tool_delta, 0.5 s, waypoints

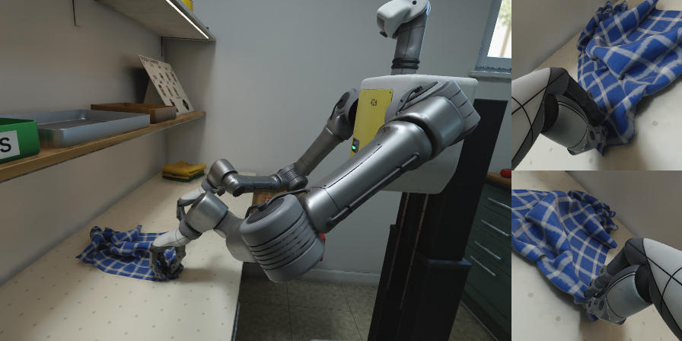R -212 473 935, -6 100 -1, -99 -6 -14, 0, tips 17 40 134, 25 54 136, 6 53 135, -11 51 132. L -214 498 700, -2 100 1, 100 2 -4, 0, tips 17 -43 132, 24 -58 135, 7 -59 134, -11 -55 132. Base. Camera 1313, 2 26 97, 100 -7 0

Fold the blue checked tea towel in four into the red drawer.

R498499496500500501500t501512496i498493497m500497498r500500500 L497504495500499501500t500494499i500506498m500503500r500501500 B500500500
